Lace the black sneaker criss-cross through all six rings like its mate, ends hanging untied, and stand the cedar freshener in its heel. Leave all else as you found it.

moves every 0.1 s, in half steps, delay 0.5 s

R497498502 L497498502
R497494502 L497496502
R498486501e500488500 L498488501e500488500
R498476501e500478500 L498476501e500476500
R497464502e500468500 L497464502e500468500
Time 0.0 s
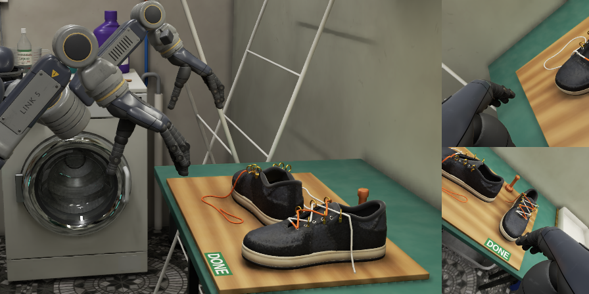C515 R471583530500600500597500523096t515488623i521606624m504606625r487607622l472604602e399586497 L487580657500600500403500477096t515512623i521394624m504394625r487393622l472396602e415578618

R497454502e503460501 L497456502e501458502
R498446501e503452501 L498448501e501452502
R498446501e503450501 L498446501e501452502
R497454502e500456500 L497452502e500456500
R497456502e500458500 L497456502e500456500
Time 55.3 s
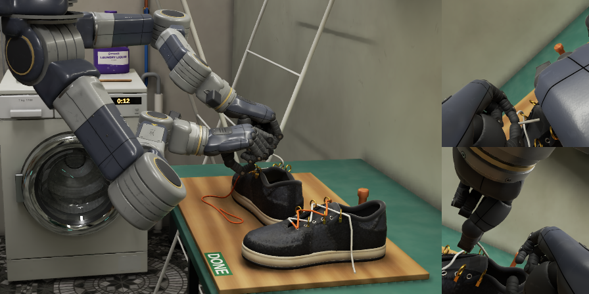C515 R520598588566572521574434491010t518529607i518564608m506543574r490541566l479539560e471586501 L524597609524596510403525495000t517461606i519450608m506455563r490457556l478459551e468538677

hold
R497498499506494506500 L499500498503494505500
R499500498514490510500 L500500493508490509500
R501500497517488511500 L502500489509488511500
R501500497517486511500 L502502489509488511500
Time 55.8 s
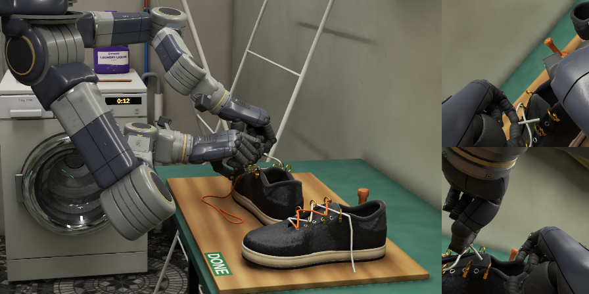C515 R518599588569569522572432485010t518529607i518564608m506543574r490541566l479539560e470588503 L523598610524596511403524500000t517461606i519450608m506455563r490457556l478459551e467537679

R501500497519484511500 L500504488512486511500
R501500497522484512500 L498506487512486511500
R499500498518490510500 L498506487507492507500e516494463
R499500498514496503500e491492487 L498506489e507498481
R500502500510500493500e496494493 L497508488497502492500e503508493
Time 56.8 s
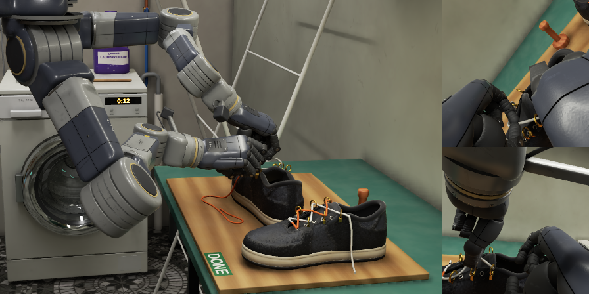C515 R518600588554566551582446482010t518529607i518564608m506543574r490541566l479539560e465581488 L523601605510596525402514488000t517461606i519450608m506455563r490457556l478459551e475537664

R501502502479502483500 L496506498468506480500
R498504501480502484500 L496506498469504482500
L496504498481502489500
R498500501498500497500 Le496502508
hold
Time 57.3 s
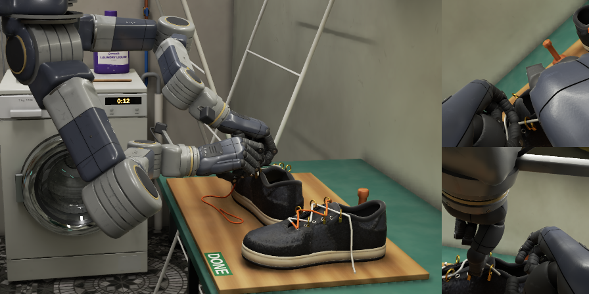C515 R519600588567561543571431487010t518529607i518564608m506543574r490541566l479539560e466583491 L523603602529596502405529486000t517461606i519450608m506455563r490457556l478459551e470543673

hold
hold
hold
L501500502
hold
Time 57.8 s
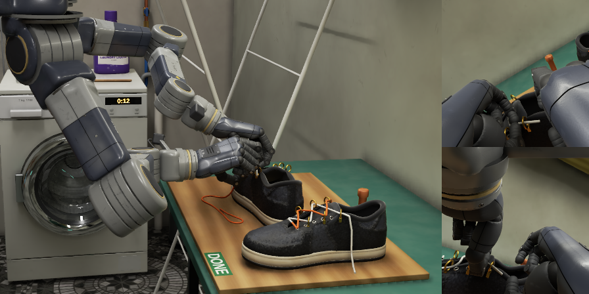C515 R520601588572559537565425493010t518529607i518564608m506543574r490541566l479539560e467583493 L523604601537592488408535484000t517461606i519450608m506455563r490457556l478459551e466548678

hold
L498500501
hold
hold
hold
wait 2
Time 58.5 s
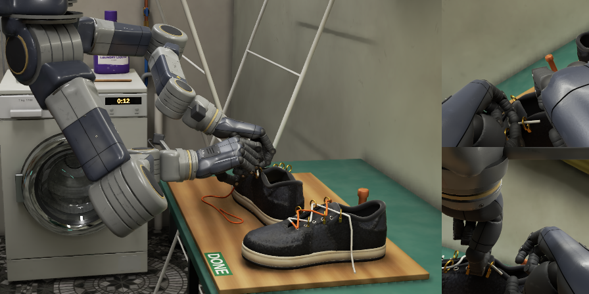C515 R520601588572559537565425493010t518529607i518564608m506543574r490541566l479539560e467583493 L524604601537592488408535483000t517461606i519450608m506455563r490457556l478459551e466548678

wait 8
Lt501493496i501507495
Lt501495498i501505497
Lt501496498i500504497m500500501
Lt500496498m500500502r500500501l500500501
hold
hold
hold
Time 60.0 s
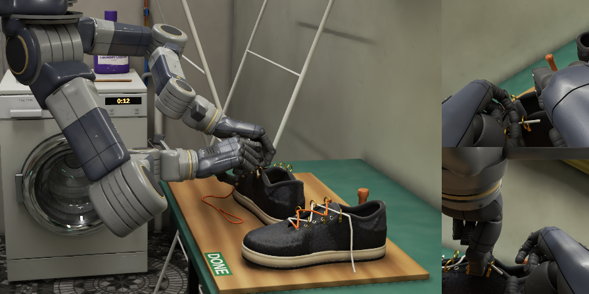C515 R520601588572559537565425493010t518529607i518564608m506543574r490541566l479539560e467583493 L524604601537592488408535483000t518461606i522450608m506455563r490457556l478459551e466548678

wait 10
R505502511494508499500t500505499i501495500 L498500501501500497500i500505497m500501500
R509504521490518499500 L500500500499500496500
R509508525488520500500i500495500 L499500503499500496500t501495498
R509508525488520500500t500502500i500495500 L499500503502500496500
R510508519490516499500i500495500
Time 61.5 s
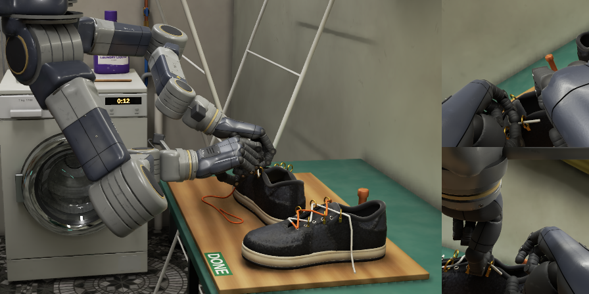C515 R520601588572559537565425493010t518529607i518564608m506543574r490541566l479539560e467583493 L524604601537592488408535483000t517461606i520449608m506455564r490457557l478458552e466548678

R509508511494512499500t500502500i501495500 Lt501496498
R505504504497506499500t500503500i501495500
Rt500503500i501495500
Rt500503500 Lm500500501r500501501
Rt500503500
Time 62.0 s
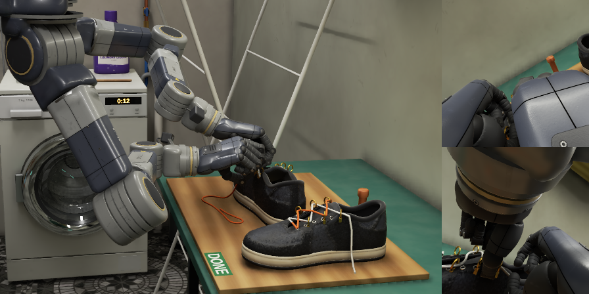C515 R523603593576562520564424490001t518534606i518558608m506543574r490541566l479539560e466594508 L524604601540591489409538484000t517461606i519449608m506456564r490457557l478458552e466549678

Rt500504500
Rt500505500
Ri500496498
Rt500505499
Rt500503499i500498499
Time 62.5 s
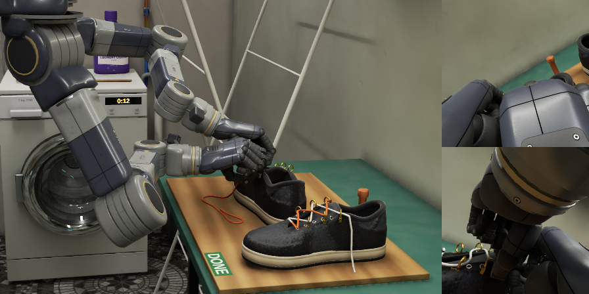C515 R524604594577562515564424489000t518539607i520551608m506543574r490541566l479539560e466595510 L524604601540591489409538484000t517462606i519449608m506456565r490458558l478459552e466549678

Rt501504497i501496497m500500499l500500499
Rt501507495i501493495m500500497r500500497l500500497
Rt501509494i502491494
Rm500500497r500500497l501500497
Rm500500497r500500497l501501498
Rm500500497l501501498
Rm500500497r500500497l500500498
Rm500500497l500500498
Rm500500497r500501497l500500498
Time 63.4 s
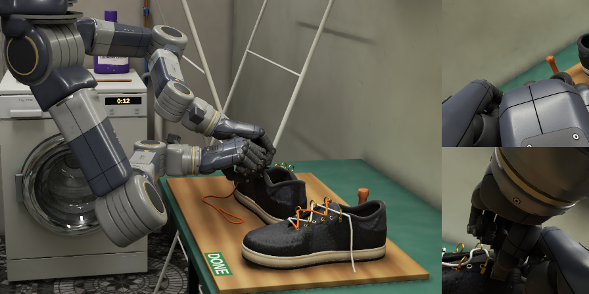C515 R524604594577562516564424489000t517541607i519552609m506543572r490541563l479539557e466595510 L524604601540591489409538484000t517462606i519449608m506456565r490458558l478459552e466549678

Rm500500497l500501498
Rm500500497l500501498
Rm500501498r499501498
Rm500501498l500501499
Rm500501499r499501499
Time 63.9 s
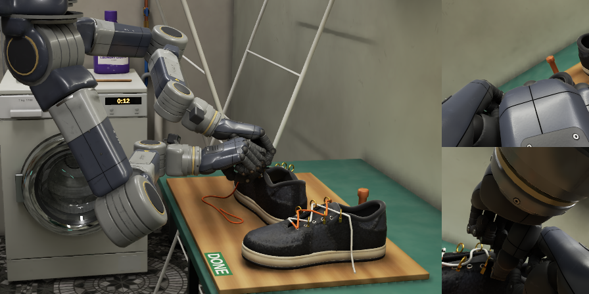C515 R524604594577562516564424489000t517541607i519552609m506544566r490541559l479540553e466595510 L524604601540591489409538484000t517462606i519449608m506456565r490458558l478459552e466549678

Rr500501499
hold
hold
hold
hold
hold
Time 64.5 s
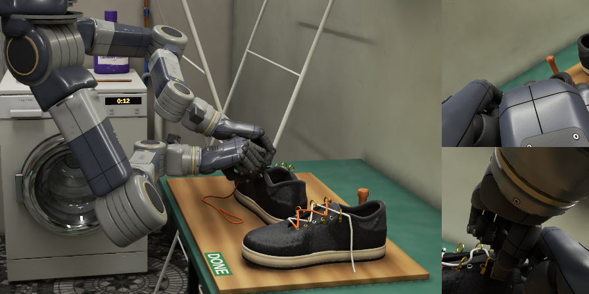C515 R524604594577562516564424489000t517541607i519552609m506545563r490543556l478542551e466595510 L524604601540591489409538484000t517462606i519449608m506456565r490458558l478459552e466549678

hold
hold
hold
hold
hold
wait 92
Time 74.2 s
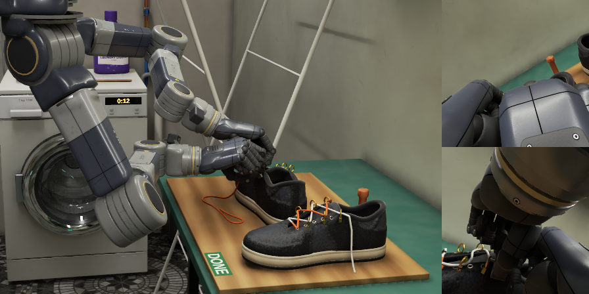C515 R524604594577562516564424489000t517541607i519552609m506545563r490543556l478542551e466595510 L524604601540591489409538484000t517462606i519449608m506456565r490458558l478459552e466549678

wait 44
Li501504497l501501501
L498498501t501500500i500498499m500500502r500500502
Lt501506501i499490500m500502505r500503504l501502503
Lt501509501i498487500m500501507r500501506l500501506
hold
Lt500504500m500499504r500499503
Lr500500502
Ll501500501
L496496501496500498500
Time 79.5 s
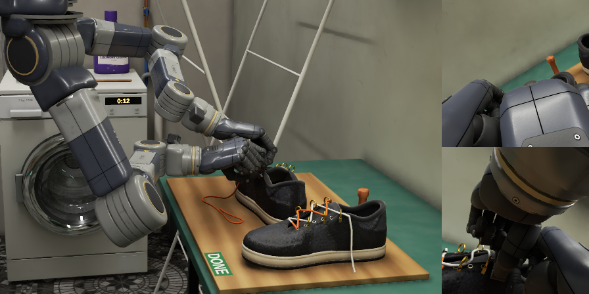C515 R524604594577562516564424489000t517541607i519552609m506545563r490543556l478542551e466595510 L524604601540591489409538484002t517466607i518441608m506457570r490460562l479461556e466549678

L491492504488500493500
L488486515485500488500
L490480535487498487500e466502544
L495474558491498489500e457486555
L500470572e450468562
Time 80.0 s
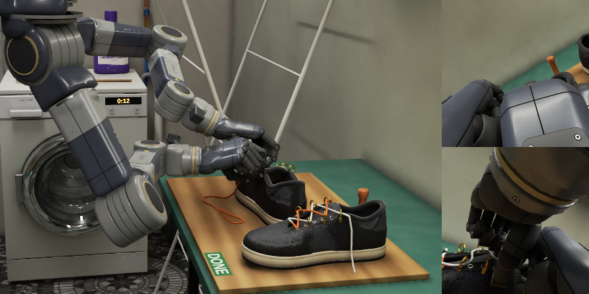C515 R524604594577562516564424489000t517541607i519552609m506545563r490543556l478542551e466595510 L524604601541590488409539483009t517470607i517435608m507457574r490460566l479461559e466549678

L502466580504500502500e450446559
L505462580513504508500e454424550
Re501500502 L504466564514506510500e463422534
L502480532e481454515
Le497488502
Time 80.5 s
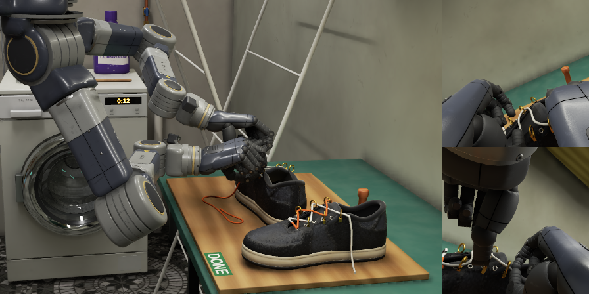C515 R524604594577562516564424489000t517541607i519552609m506545563r490543556l478542551e466595510 L523598613549585480413545478009t517470607i517435608m507457574r490460566l479461560e455547691

L499500498501500502500
hold
L497498499
R496498498
R497494492
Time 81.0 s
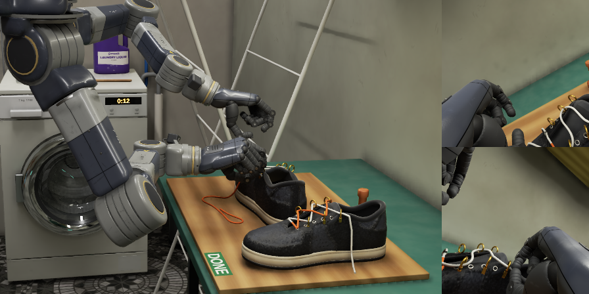C515 R524604594577562516564424489000t517541607i519552609m506545563r490543556l478542551e466595510 L524591627544589485410542484009t517470607i517435608m507457574r490460566l479461560e447533699

R497488478498502501500
R494482454495504503500
R492480433492504506500
R493478423490504507500
R494478422488506508500
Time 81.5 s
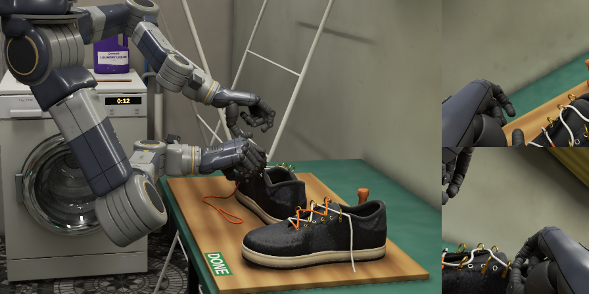C515 R524604593577562516564424489000t517541607i519552609m506545563r490543556l478542551e466594509 L524591627543589485410541484009t517470607i517435608m507457574r490460566l479461560e448533699

R493478423489508509500e490462442
R493478423489508509500
R493478423488506508500
R493478423488506508500
R493478423491506508500
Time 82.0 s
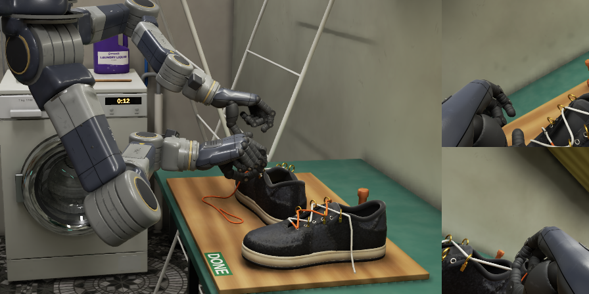C515 R523599575574567507567426493000t517541607i519552609m506545563r490543556l478542551e464588495 L524591627543589485410541484009t517470607i517435608m507457574r490460566l479461560e447533699

R493478423491506508500
R494478425488506508500e466440448
R494480437490506507500e472446461
R495488467495504503500
hold
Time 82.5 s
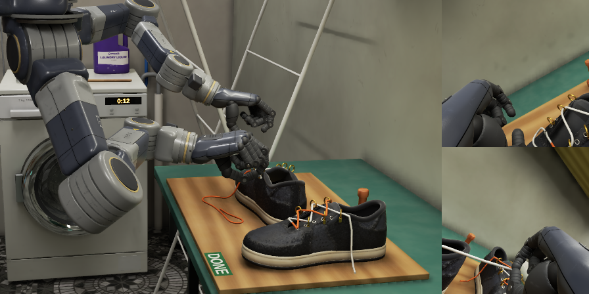C515 R521593553568573496573432495000t517541607i519552609m506545563r490543556l478542551e457575478 L524591627543589485410541484009t517470607i517435608m507457574r490460566l479461560e448533699

hold
hold
hold
R484524515498500511500
R469550533494502523500
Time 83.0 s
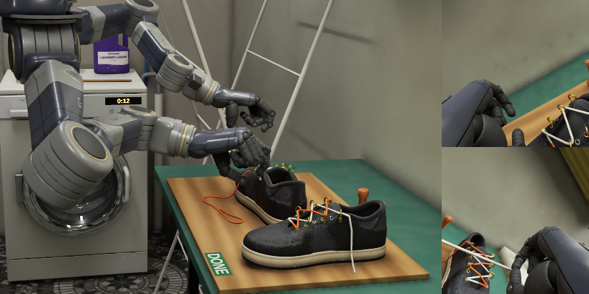C515 R520589540564576489576435497000t517541607i519552609m506545563r490543556l478542551e450564469 L524591627543589485410541484009t517470607i517435608m507457574r490460566l479461560e448533699

R463558539494502528500
R464558536495502529500
R463558531497502528500e522540541
R462558530496504527500
R464558526495502525500
R468558524494500523500
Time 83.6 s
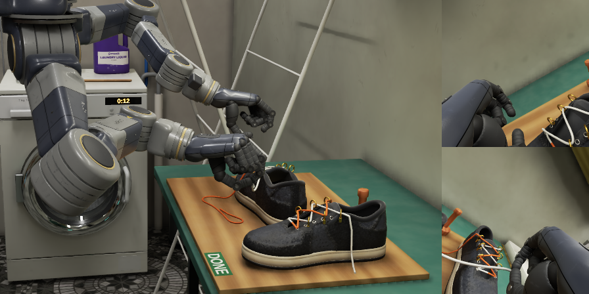C515 R514599546553583486584446498000t517541607i519552609m506545563r490543556l478542551e455572475 L524591626543589485410541484009t517470607i517435608m507457574r490460566l479461560e448533699

R471560521490498521500
R475556521490496518500
R486532512495498511500
hold
R497500499500500500500
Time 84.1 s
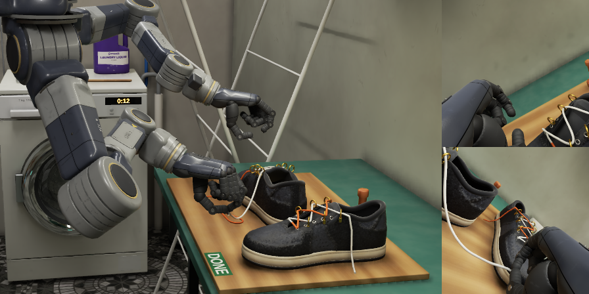C515 R505614553533593481594466498000t517541607i519552609m506545563r490543556l478542551e459582485 L524591627543589485410541484009t517470607i517435608m507457574r490460566l479461560e448533699

hold
hold
hold
hold
Rt501504496i501496496m500500502r500499502l500499501
